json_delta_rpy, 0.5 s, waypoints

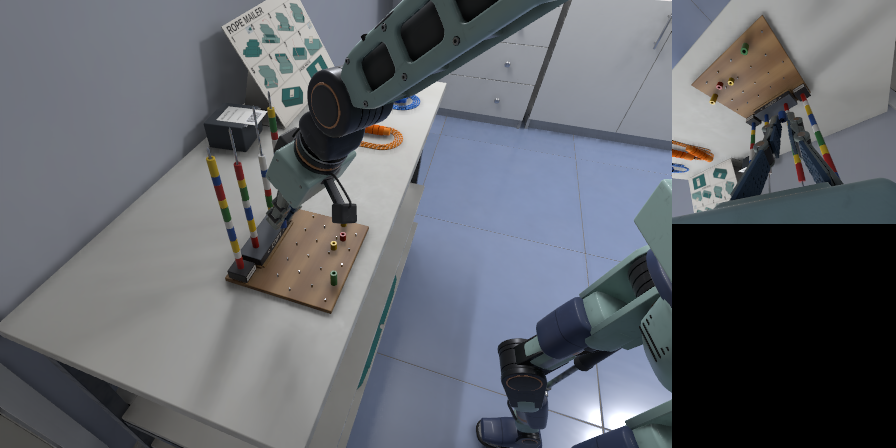R 626 -90 947, 41 -28 -87, 57 82 1, 12. Camera 482 362 1379, 9 -71 -70, -99 -11 -1

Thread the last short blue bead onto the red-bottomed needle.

{"arm": {"position": {"x": 21.8, "y": -21.0, "z": 112.8}, "rotation": {"roll": -0.3, "pitch": 0.2, "yaw": 14.3}, "grip": 0.07}}
